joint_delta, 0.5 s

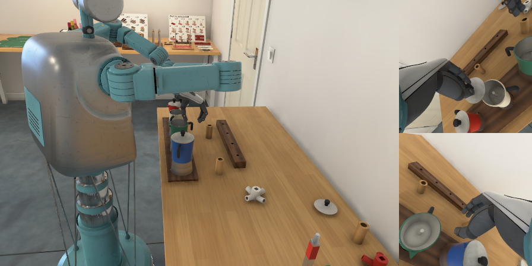R joints 100 31 -105 134 59 -106 136, 390 -146 997, 0 0 -100, 83 -56 0, 40, tips 15 19 124, 21 74 125, 4 75 125. L joints 103 35 -111 110 61 -45 52, 492 67 988, 0 0 -100, -79 62 0, 10, tips 16 -34 125, 21 -61 125, 4 -57 126. Torso joints 341. Base. Camera -325 -993 1532, 59 66 -48, 76 -64 5

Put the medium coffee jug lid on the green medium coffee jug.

R500497500497500500500501t500500500i500500500m500501500 L500501499498503502496490t500492498i500504499m501504498 B494391619
